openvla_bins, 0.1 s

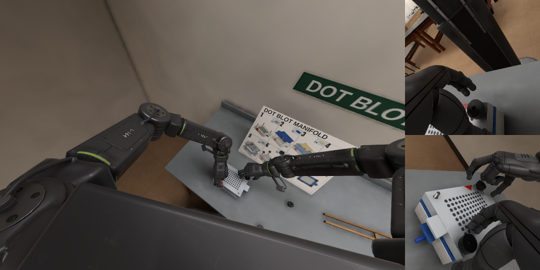R 223 209 668, -1 55 84, -98 -17 10, 51, tips 13 7 105, 20 69 105, 5 72 106, -9 33 56, -18 33 50. L 68 204 668, 0 55 84, 1 -84 55, 63, tips 13 -2 105, 20 -78 105, 6 -77 105, -9 -34 55, -18 -33 48. Base. Camera 748, 0 -55 -83

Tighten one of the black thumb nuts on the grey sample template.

128 128 128 128 128 128 121 128 130 128 128 128 128 128 127 128 128 128 128 128 128 128 128 128 128 128 106 93 207 128 128 128 128 128 128 128 128 128 128 128 128 128 128 128 128 128 128
